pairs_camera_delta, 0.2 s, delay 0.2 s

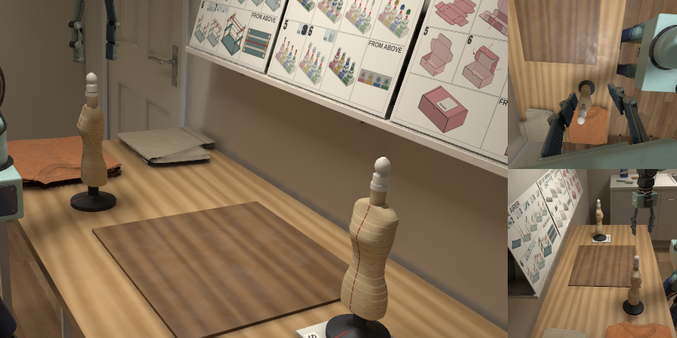R -336 -249 1327, -7 94 33, -65 21 -73, 70. Base. Camera 634, 7 -94 -33

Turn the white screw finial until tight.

done
